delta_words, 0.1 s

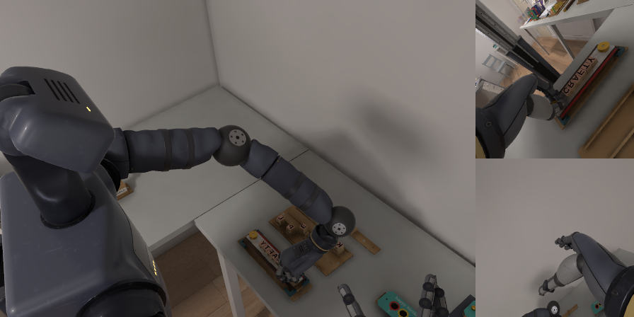R 145 572 333, 9 -3 100, 98 -20 -9, 96, tips 15 -12 123, 21 106 124, 4 106 125, -13 107 122, -28 104 102. L 27 1013 647, -6 100 -1, 97 6 24, 1, tips 26 -41 122, 23 -55 124, 6 -60 124, -10 -43 56, -22 -42 51. Camera 1878, -8 67 74, 99 12 0

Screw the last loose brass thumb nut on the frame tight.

R right 2 down 1 near 1 tipaway 0 L right 5 near 6 tipright 1 close 1t490498499i500502500m500506498r500500500l501500500
